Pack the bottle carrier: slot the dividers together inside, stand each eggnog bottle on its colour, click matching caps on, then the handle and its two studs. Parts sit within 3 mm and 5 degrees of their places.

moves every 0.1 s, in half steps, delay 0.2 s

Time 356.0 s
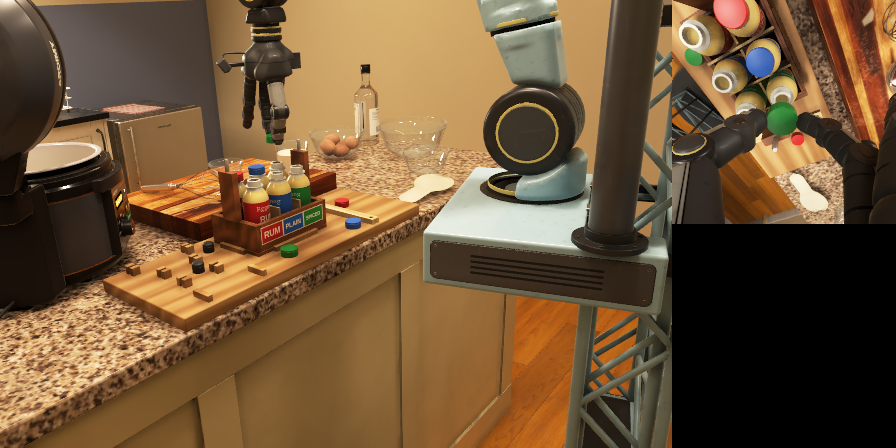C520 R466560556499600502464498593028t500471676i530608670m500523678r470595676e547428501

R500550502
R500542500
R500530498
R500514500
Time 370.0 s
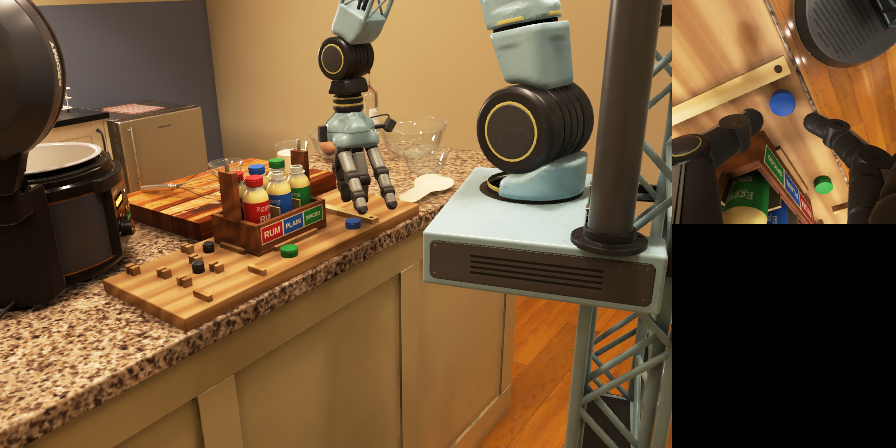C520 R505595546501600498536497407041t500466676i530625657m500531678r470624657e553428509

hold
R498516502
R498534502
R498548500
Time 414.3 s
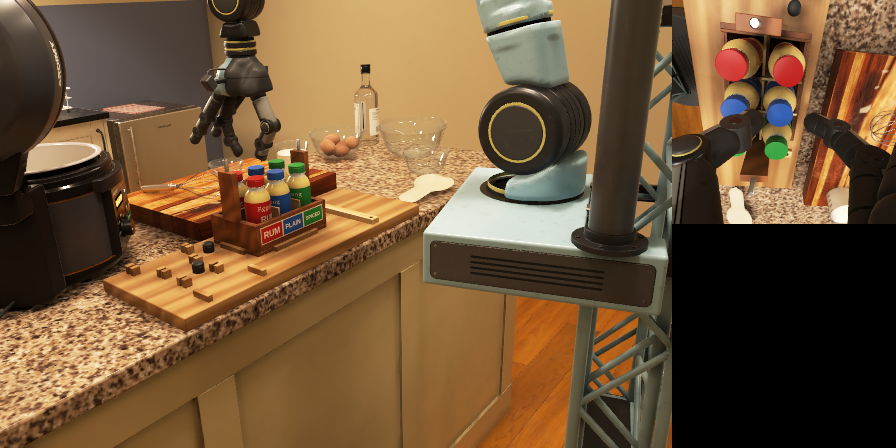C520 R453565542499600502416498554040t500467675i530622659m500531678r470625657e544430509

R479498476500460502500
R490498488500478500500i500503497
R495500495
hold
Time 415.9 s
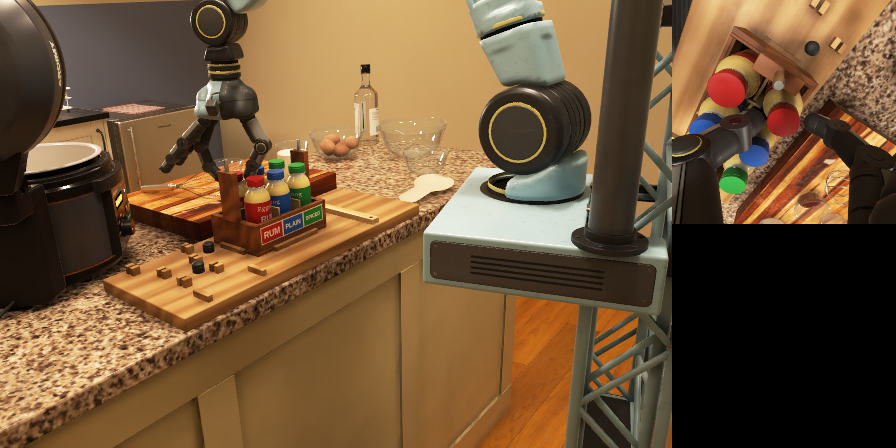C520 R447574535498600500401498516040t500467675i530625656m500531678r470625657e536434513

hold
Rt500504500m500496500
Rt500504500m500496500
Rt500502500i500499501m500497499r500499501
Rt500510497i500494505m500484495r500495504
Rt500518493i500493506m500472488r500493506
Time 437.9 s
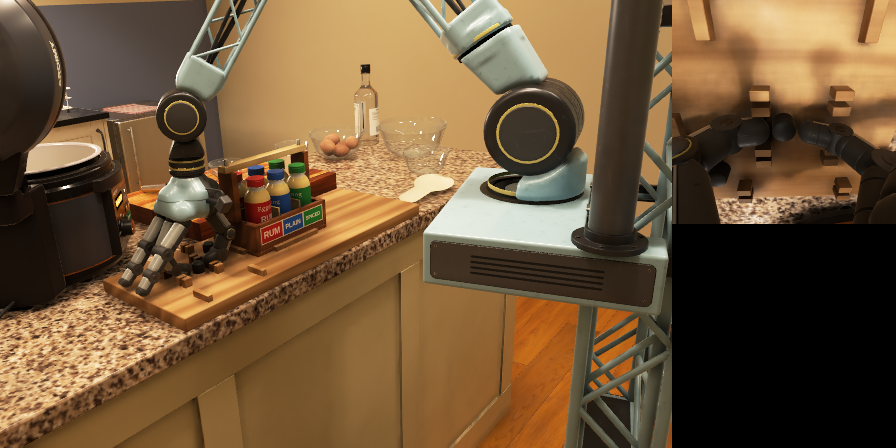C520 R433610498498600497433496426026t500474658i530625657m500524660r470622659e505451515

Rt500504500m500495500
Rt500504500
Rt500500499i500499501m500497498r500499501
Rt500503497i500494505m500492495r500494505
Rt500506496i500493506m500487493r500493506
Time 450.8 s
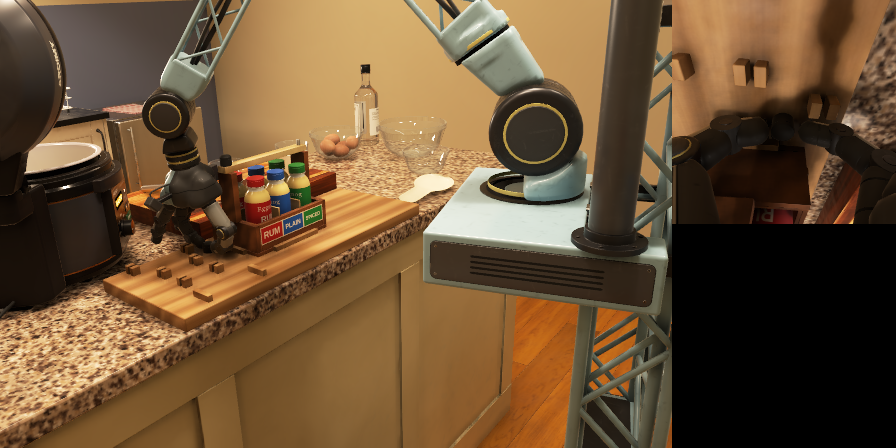C520 R433610522511599511421502562027t500474658i530624657m500524660r470625657e499453507

Rm500498500
Rt500504500m500495500
hold
R500502500t500504500m500495500
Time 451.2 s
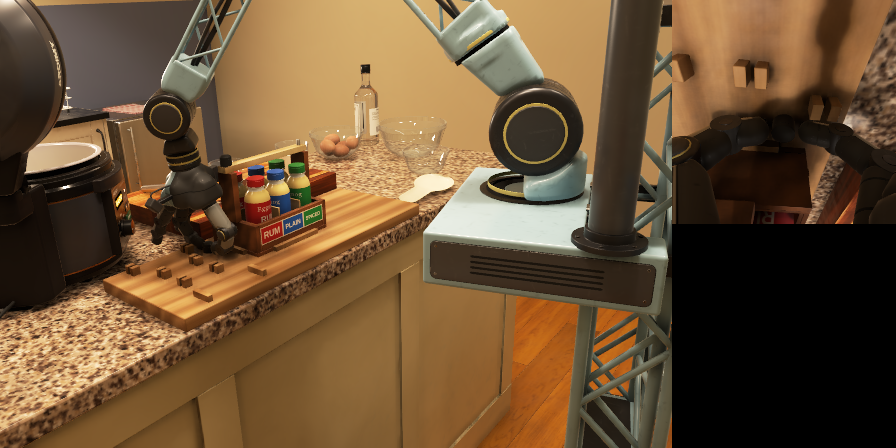C520 R433610522511599511421502561026t500474658i530624657m500523660r470625657e499453507

Rt500504500
R500500500t500500499m500497499r500499501
Rt500503497i500498502m500492496r500496503
Rt500506496i500495504m500487493r500492507
Rt500507496i500492506m500487493r500493506
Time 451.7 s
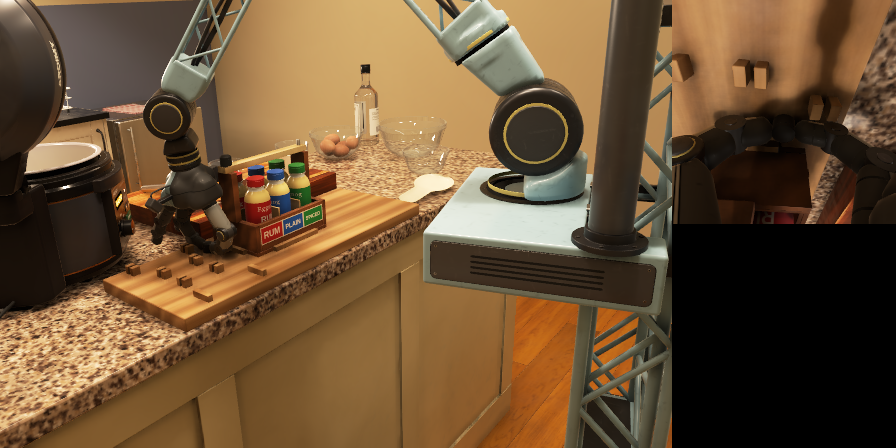C520 R433610522511599511421502561019t500477658i530624657m500519660r470625657e499453507

Rt500508496i500492506m500487494r500492506
R500496500i500492506r500492506
R500476500t500508497i500493505r500492506
R500448500i500492505r500492505
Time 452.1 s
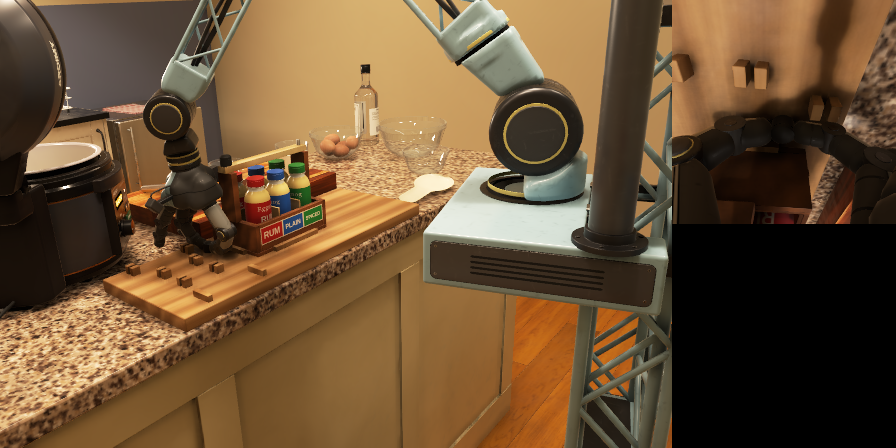C520 R433610522511599511421502561016t500478657i530617662m500517659r470617664e499453507

R500418500i500492505r500493504e549462498
R500398500e559458495
R500388502i500494504r500494503
R500386500i500494503r500493503
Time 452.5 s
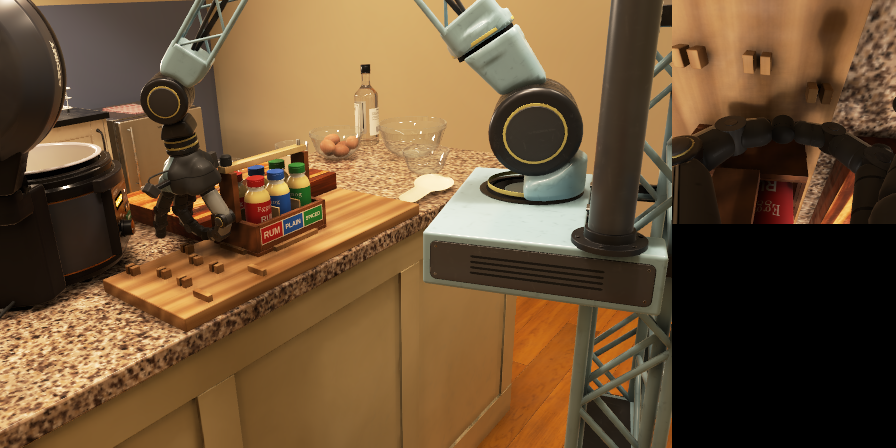C520 R433600521511599511421501561016t500478657i530608668m500517659r470606671e505448506

R500386498i500494503r500493503
R502386502i500495503r500494503
R514394514
R532408529500500500500i500496502r500497502
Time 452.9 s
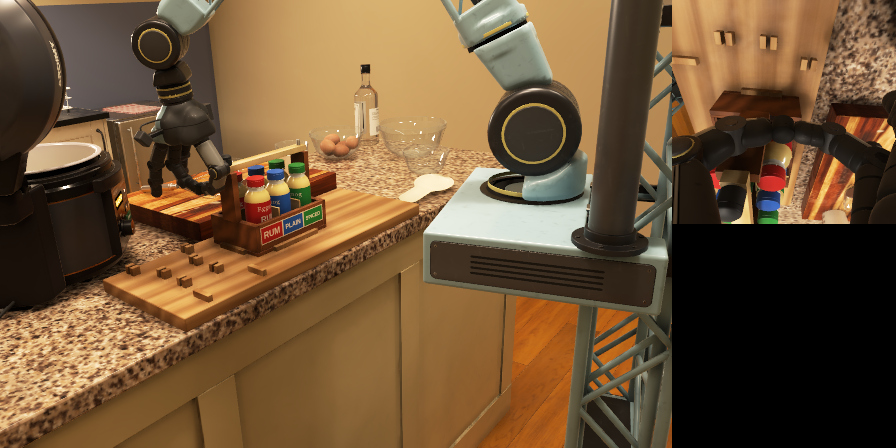C520 R433577521510599511421501561016t500478657i530601672m500517659r470599674e518440503

R557440550i500495503r500498501
R577470565
R588492573500502500500
R590500573
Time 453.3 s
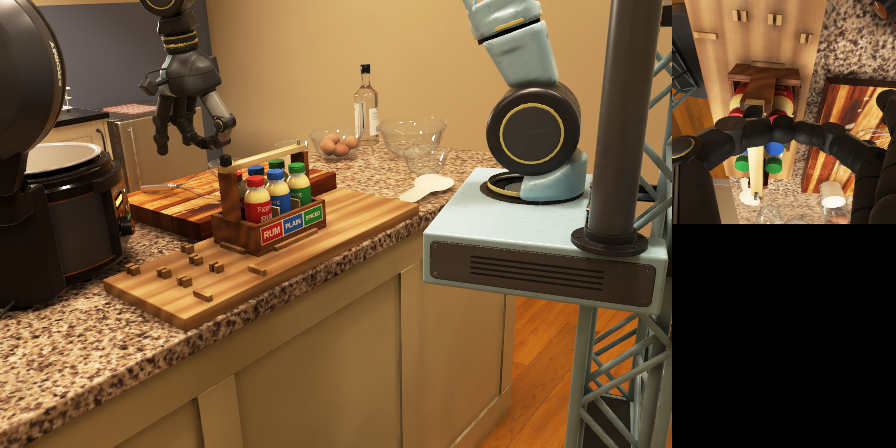C520 R439559527510599511421501561016t500478657i530597675m500517659r470595676e531433501

R590502573502502500500
R587502575
R586502573
R584500570
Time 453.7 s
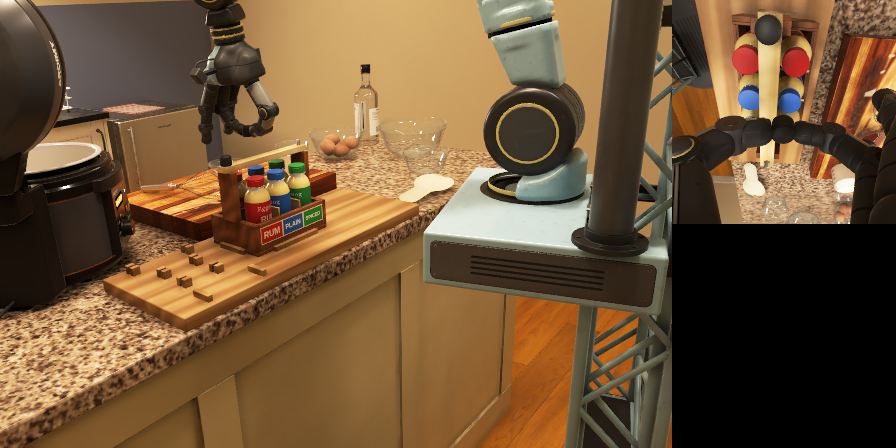C520 R458558542509599511422500562016t500478657i530594677m500517659r470594677e544429501

R570500558
R554500545
R528502525
hold
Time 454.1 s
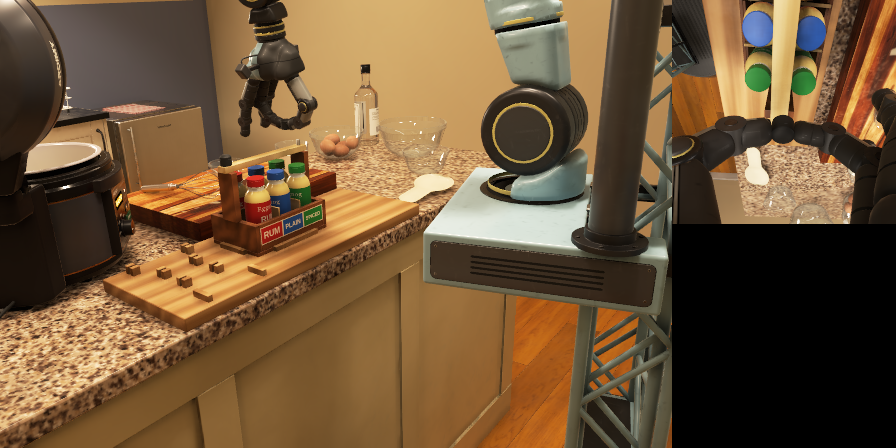C520 R474558556509599511422500562016t500478657i530594677m500517659r470594677e552427500

hold
hold
R500498500502500500500
R500502500
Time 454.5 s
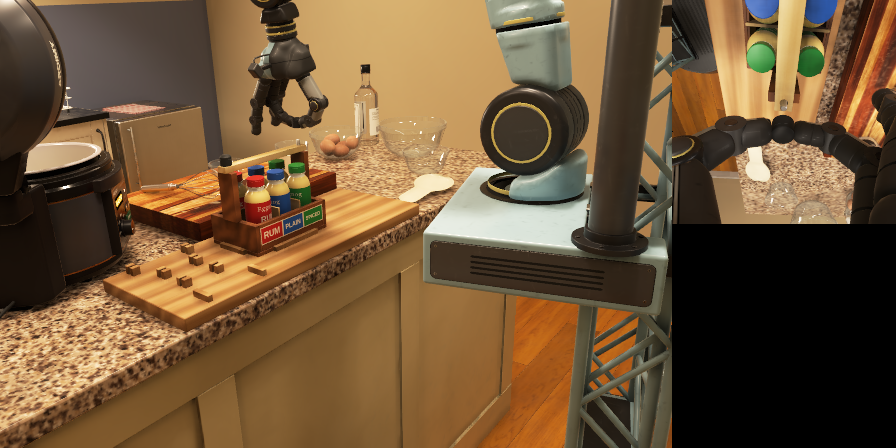C520 R478558559509599512422500562016t500478657i530594677m500517659r470594677e553427500

R500516498
R498528498
R500526500
R500516502
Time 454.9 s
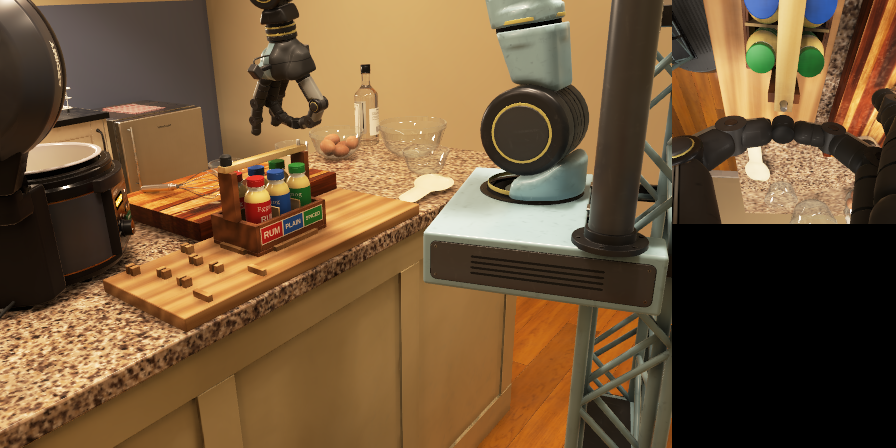C520 R478559559509599512422499562016t500478657i530594677m500517659r470594677e553427500

R500516500
R500522500
R500518500
R500508500
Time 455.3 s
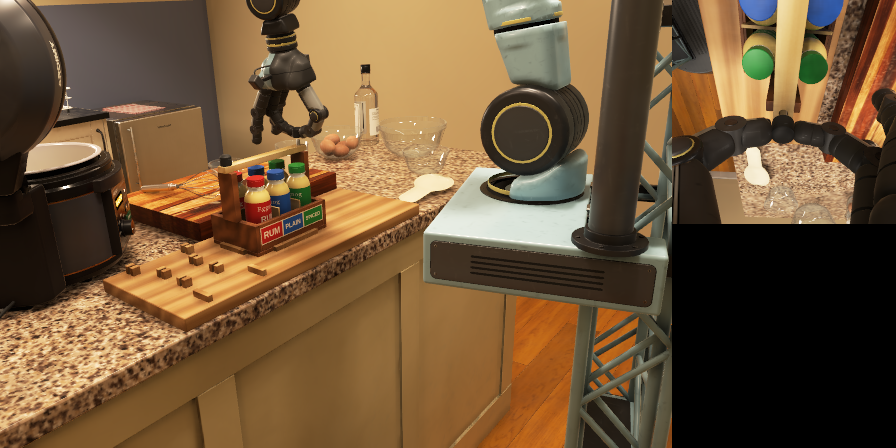C520 R478564559509599512422500562016t500478657i530594677m500517659r470594677e551428502

hold
hold
R500502500t500506498m500490496
R500504500t500502499m500496498
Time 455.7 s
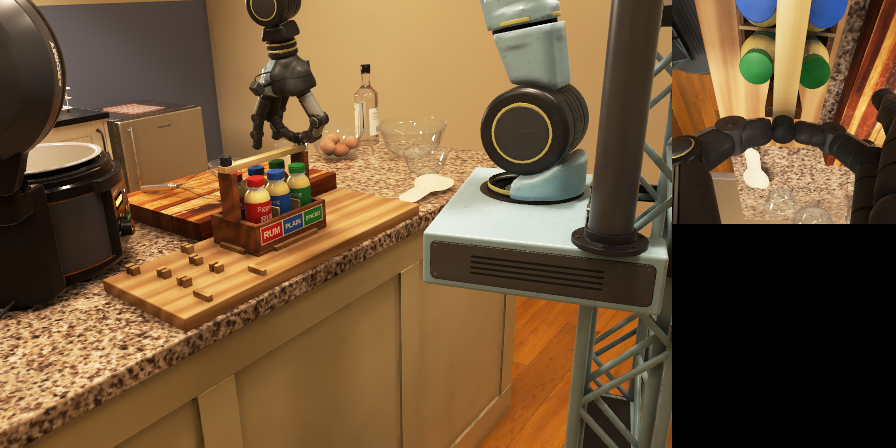C520 R478566559509599512422499562016t500478657i530594677m500517659r470594677e549428503

R500504500t500499500m500499500
Rm500501500
Rt500499500
Rm500501499
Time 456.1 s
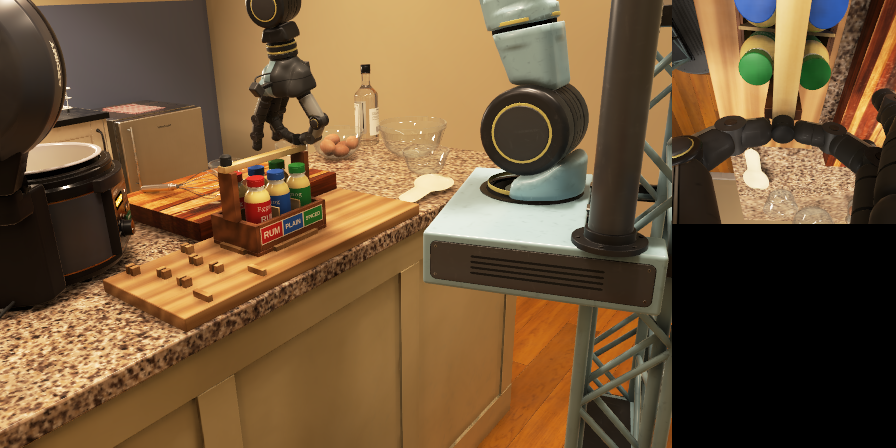C520 R478567559509599512422500562018t500477657i530594677m500518660r470594677e549428503

Rt500497500m500502499
Rt500496499m500503499
hold
Rt500498500i500511494m500503500r500511494
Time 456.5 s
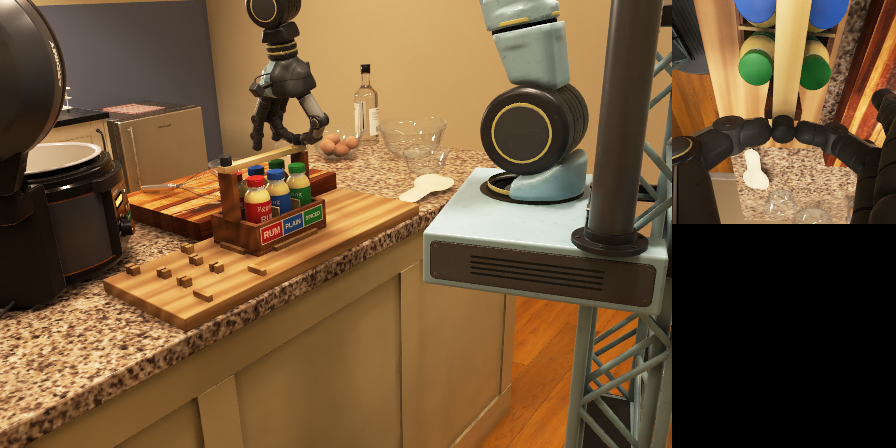C520 R478567559509599512422500562021t500476657i530594677m500520659r470594677e549428503

Rt500499501i500517491m500503501r500519490
R500492500t500501501i500520488m500501501r500523486
R500476500i500516489r500516489
R502468500i500514490
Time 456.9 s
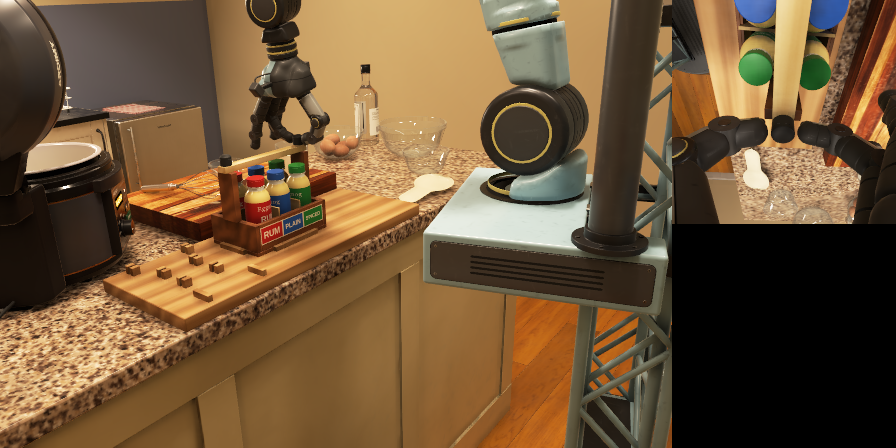C520 R478567559509599512422500562027t500473657i530603672m500523659r470604672e549428503

R502470500i500510492r500505496
R500478500497500504500t500504500i500507495m500497500r500509492
R498488502492500511500t500505500m500495500
R500494502487500516500
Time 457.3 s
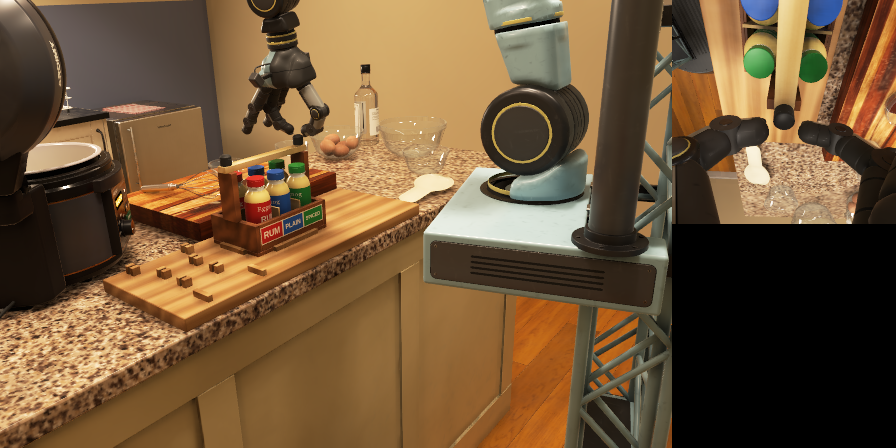C520 R478562559509599512422499562027t500474657i530622660m500524660r470616664e552427501

R502498502485500518500t500504500m500495500r500504496
R500500502488500514500m500495500
R500500500t500503500
R500500500t500503500
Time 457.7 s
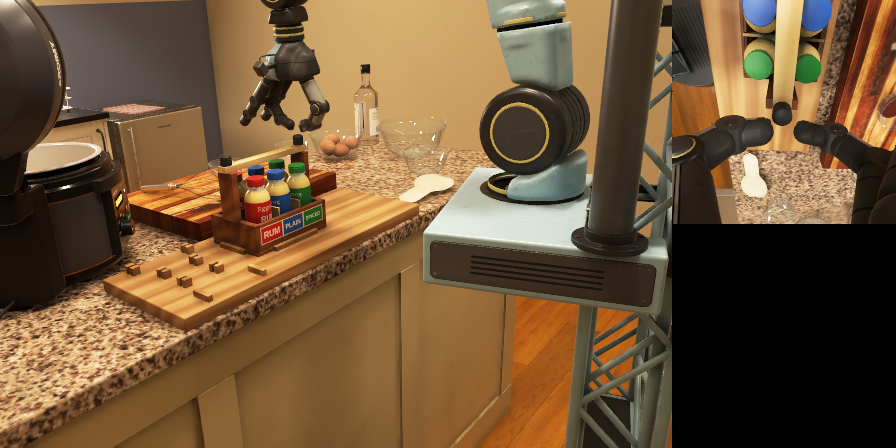C520 R477560559500600505422497562017t500478658i530623658m500519660r470621660e556426500

Rt500501499i500501499m500497499r500504496
Rt500505497i500499501m500490495r500502499
Rt500502500i500502498m500498500r500505496
Rt500504501i500502498m500497502
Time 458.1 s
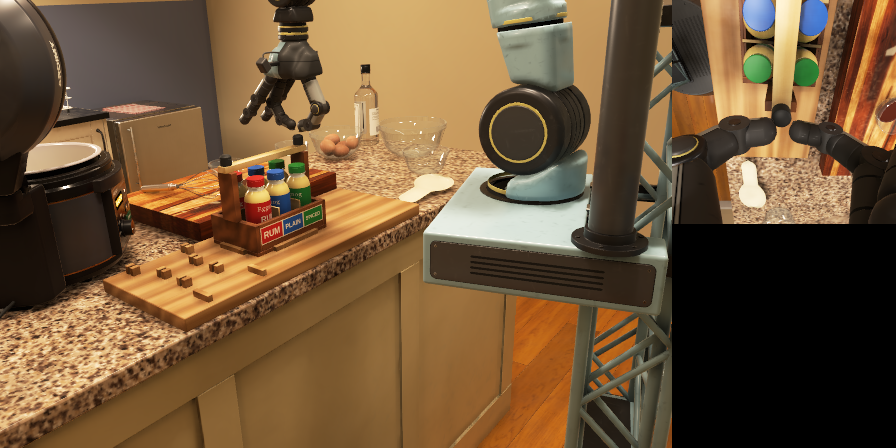C520 R477560559497600502422496562010t500481658i530623659m500515660r470620661e556426501

Rm500498503
Rt500504501
Rt500505500m500497500
R500508500t500505500
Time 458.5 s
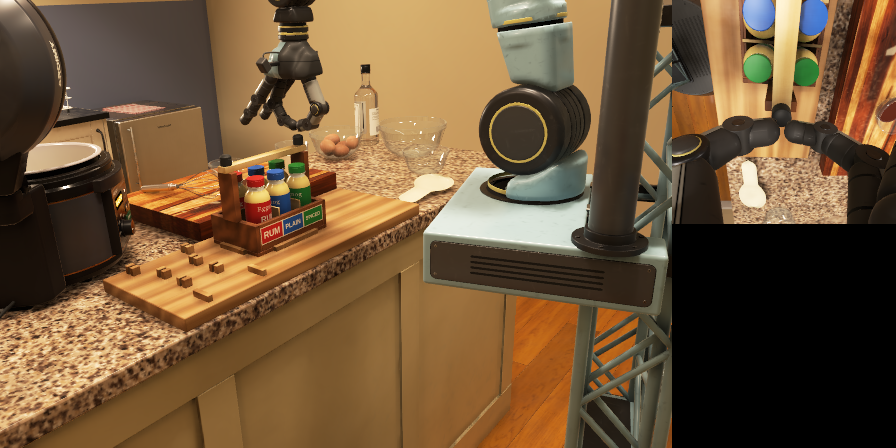C520 R477560559497600502422496563002t500484658i530622659m500510660r470624657e556426501

R500522500t500502499m500498499
R500534500t500503498i500497502m500493496r500494505
R500536500t500501499i500495504m500495498r500493506
R500536500t500507497m500486493r500493506
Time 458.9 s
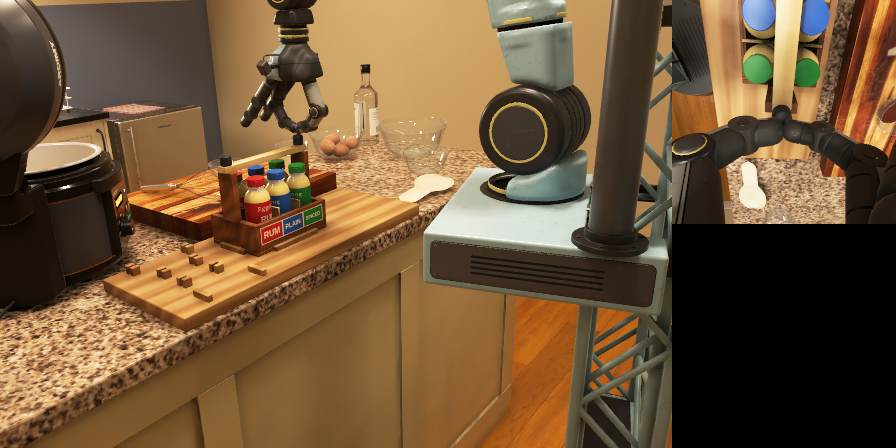C520 R477562559497600502422496563000t500488658i530622660m500508661r470625657e555427501

R500534500t500514493i500499501m500476486r500492506
R500524500t500518491i500499501m500470481r500492506
R500508500i500497502r500492506
R498492502t500514494i500498501m500477486r500497502
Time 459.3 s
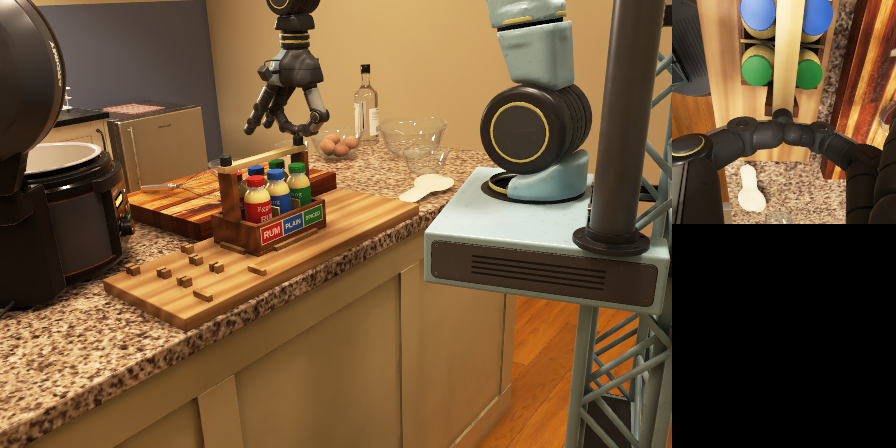C520 R478564559496600503422496562000t500489654i530614666m500506656r470617664e554427502

R498478502t500502498i500505496m500493495r500505496
R498462502t500488502i500510492m500513501r500510492
R500452500t500483504i500511491m500521502r500512490
R502460498i500509493r500510492
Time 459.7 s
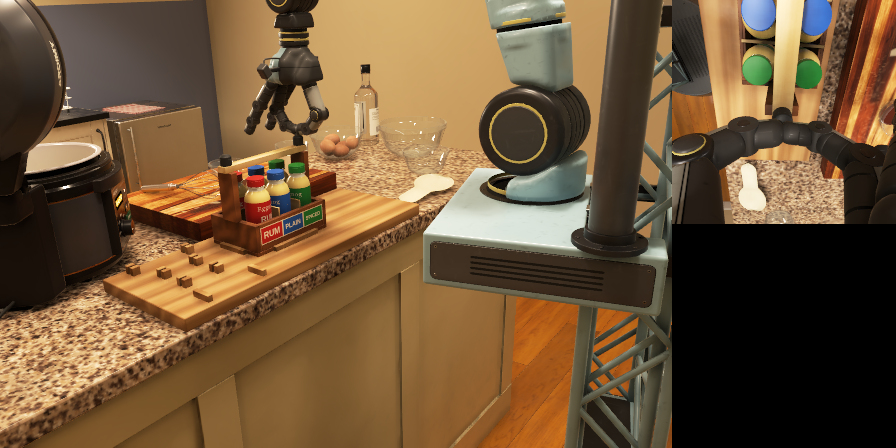C520 R477562559497600502422496563000t500489656i530612667m500505658r470611668e555427501

Rt500490502m500512502
hold
Rt500498499
hold
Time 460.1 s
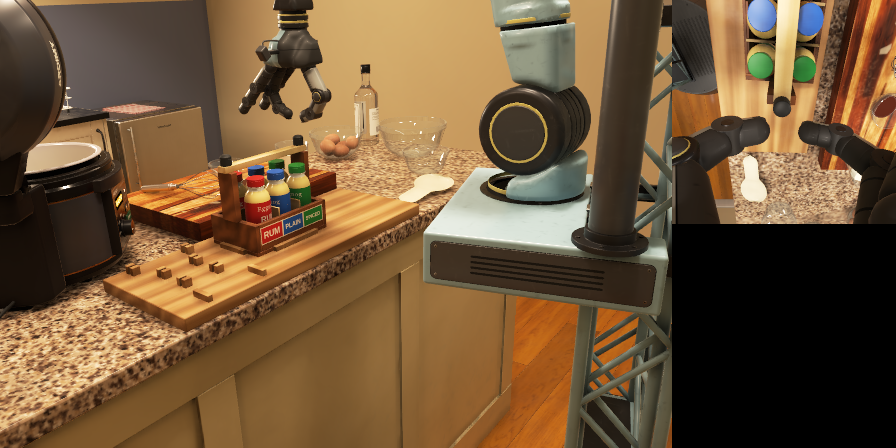C520 R478555559497600502422496563028t500473659i530625657m500525660r470625657e559426498

R500488500t500499500m500501500
R500470500t500496500m500504500
R509452493t500492500m500508500
R530442478t500490504m500510504
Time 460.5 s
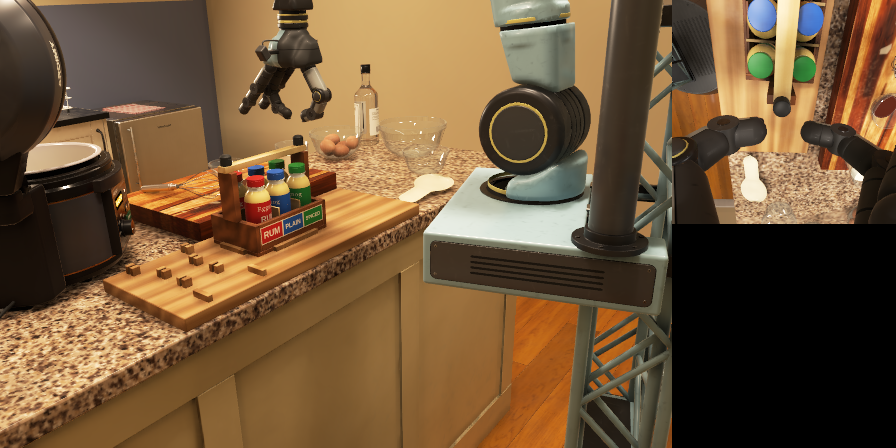C520 R478554559497600502422496563031t500472658i530624658m500526660r470625657e559426498

R544432467t500488510m500511510
R551428460t500488514m500512514
R551430462t500491513m500508512
R550432464t500495508m500505507
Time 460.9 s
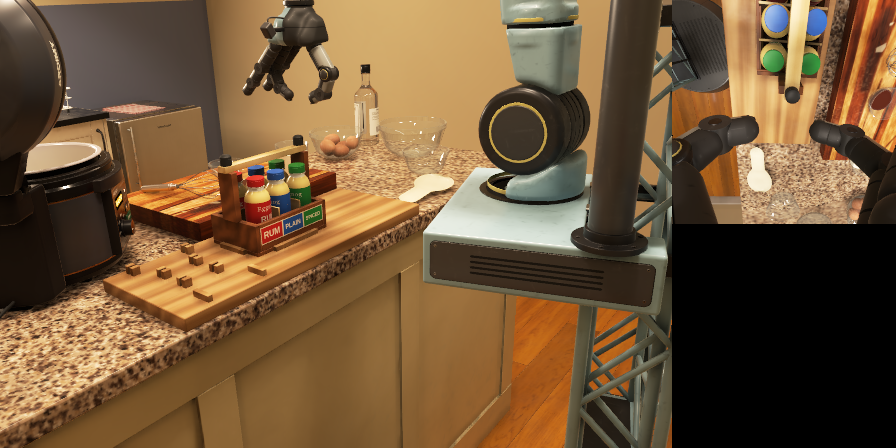C520 R482543555497600502422496563051t500462662i530623658m500537664r470625657e568424491

R544438467
R535450473
R521470485
R509488495
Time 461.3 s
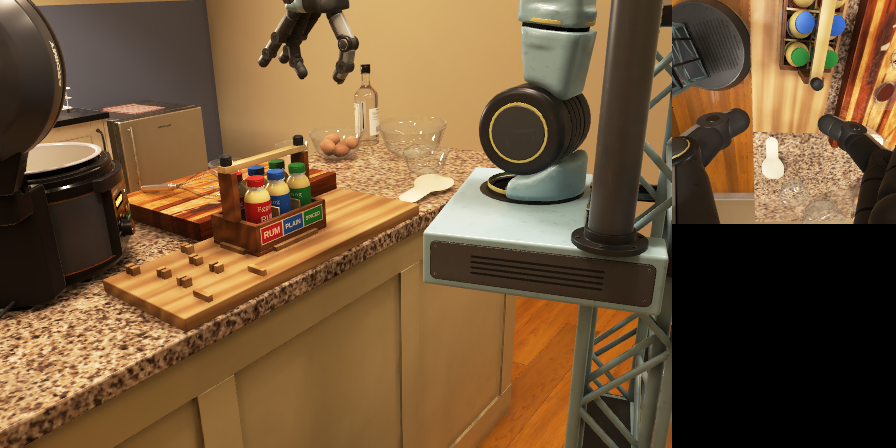C520 R493529547496600503422495563070t500452675i530623658m500546676r470625657e583424479

Rt500500499
R500500500
hold
hold
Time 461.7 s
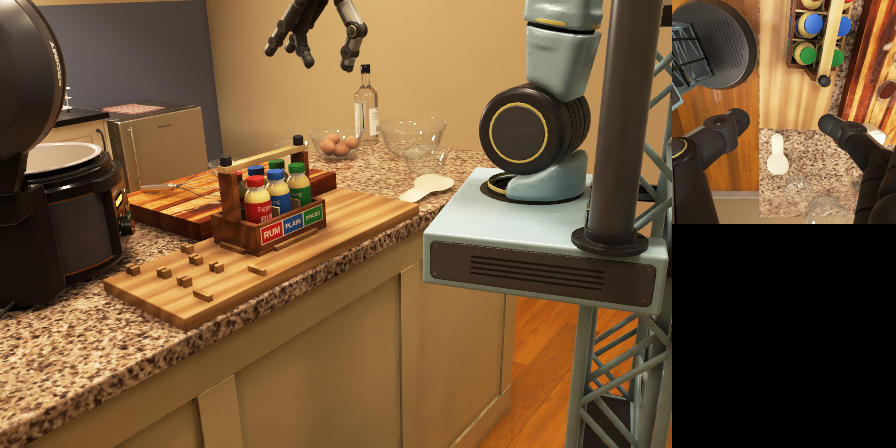C520 R495525545497600502422496563070t500453675i530623658m500546676r470625657e586425477

hold
hold
hold
hold
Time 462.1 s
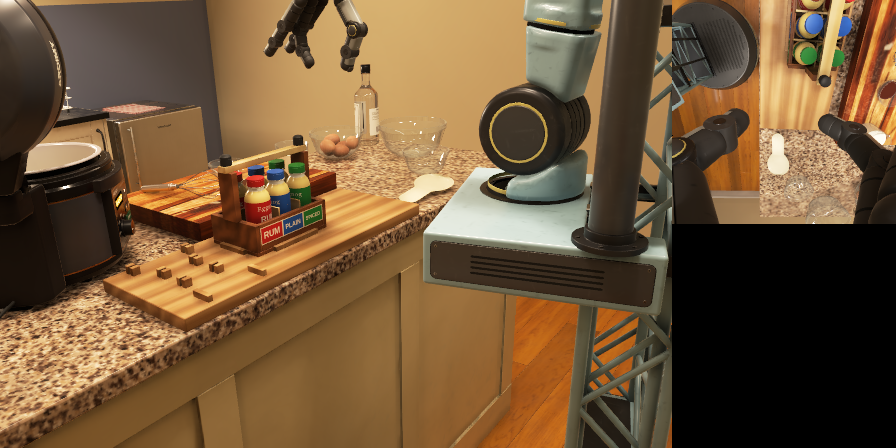C520 R495525545497600502422496563070t500452674i530623658m500546676r470625657e586424477

hold
hold
hold
hold
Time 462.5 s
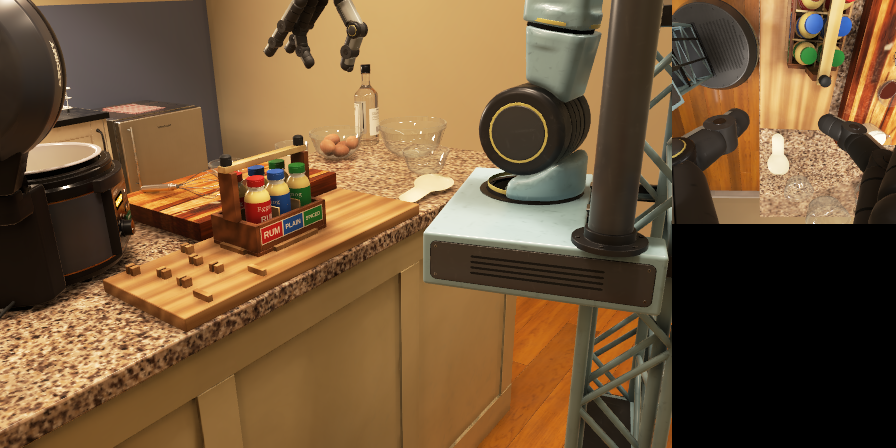C520 R495525545497600502422496563070t500452674i530623658m500546676r470625657e586424477

done
